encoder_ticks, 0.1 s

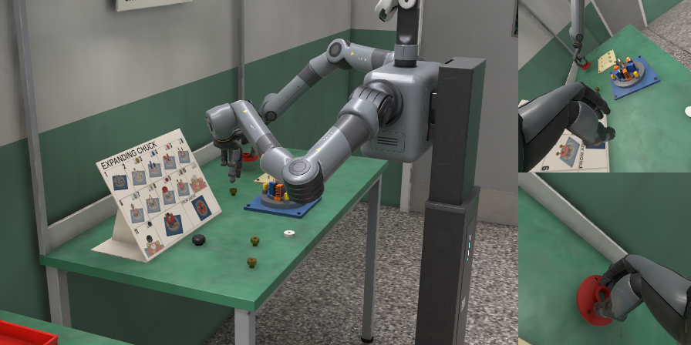R joints 94 43 -140 64 125 -9 22, 745 -326 66, 0 0 -100, 100 9 0, 31, tips 16 22 123, 25 68 124, 6 69 125, -14 42 57. L joints 13 60 -8 123 86 -78 -30, 483 222 173, 0 0 -100, -34 94 0, 26, tips 16 -25 124, 25 -68 125, 6 -68 125, -13 -40 67. Torso joints 696. Base. Camera -497 1934 813, 44 -84 -31, -89 -46 0
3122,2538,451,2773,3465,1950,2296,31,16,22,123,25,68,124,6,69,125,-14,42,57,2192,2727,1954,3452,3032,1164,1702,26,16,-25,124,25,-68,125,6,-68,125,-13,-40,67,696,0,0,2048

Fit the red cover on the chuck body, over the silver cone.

3135,2626,538,2870,3463,1925,2121,16,17,39,120,24,61,123,6,61,122,-13,42,57,2194,2726,1953,3453,3031,1164,1704,26,16,-26,124,25,-68,125,6,-69,124,-13,-40,66,696,0,0,2048
